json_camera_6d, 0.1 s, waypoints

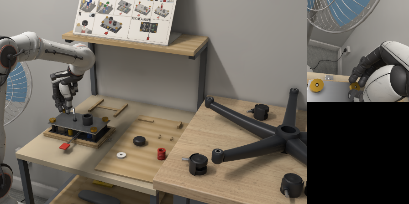R -369 27 1557, -1 90 44, -65 -34 68, 13, tips 21 49 176, 35 82 178, 8 86 176, -14 58 82, -30 58 75. Base. Camera 785, 1 -90 -44
{"arm": {"position": [-0.369, 0.027, 1.557], "rotation": [-0.762, 0.278, -0.584, -0.647, -0.337, 0.684], "gripper": 0.013, "thumb": [0.021, 0.049, 0.176], "index": [0.035, 0.082, 0.178], "middle": [0.008, 0.086, 0.176], "ring": [-0.014, 0.058, 0.082], "little": [-0.030, 0.058, 0.075]}, "base": [0.000, 0.000, 0.000]}

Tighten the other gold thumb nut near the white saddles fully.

{"arm": {"position": [-0.370, 0.027, 1.557], "rotation": [-0.869, 0.216, -0.446, -0.495, -0.390, 0.777], "gripper": 0.000, "thumb": [0.025, 0.081, 0.163], "index": [0.031, 0.065, 0.171], "middle": [0.008, 0.073, 0.170], "ring": [-0.015, 0.060, 0.080], "little": [-0.030, 0.059, 0.073]}, "base": [0.000, 0.000, 0.000]}
